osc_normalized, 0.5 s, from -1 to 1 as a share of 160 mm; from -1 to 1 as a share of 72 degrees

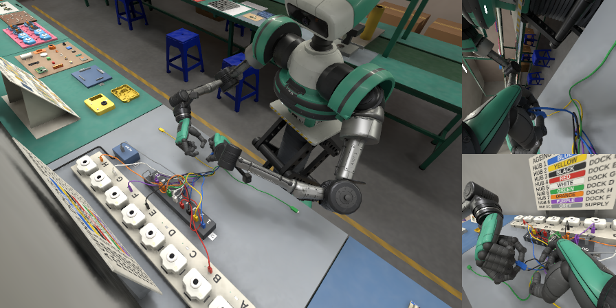R 452 -53 105, -40 66 -64, 86 52 0, 13, tips 18 27 106, 17 66 108, 6 44 74, -10 40 66, -22 39 60. L 430 -24 109, 37 -57 -74, 84 54 1, 2, tips 18 -33 107, 19 -56 109, 6 -45 63, -10 -43 56, -22 -42 51. Base. Camera 721 516 796, -39 -55 -74, -85 52 6

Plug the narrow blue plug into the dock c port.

[0.017, -0.077, 0.017, -0.027, -0.012, 0.000, 0.75, 0.000, 0.000, 0.000, -0.003, -0.006, 0.000, 0.000, 0.000, 0.000, 0.000, 0.000, 0.000, 0.000, 0.000, 0.000, 0.011, 0.055, 0.007, 0.007, 0.020, 0.035, 1.00, 0.000, 0.000, 0.000, 0.000, 0.000, 0.000, 0.000, 0.000, 0.000, 0.000, 0.000, 0.000, 0.000, 0.000, 0.000, 0.000, 0.000, 0.000]
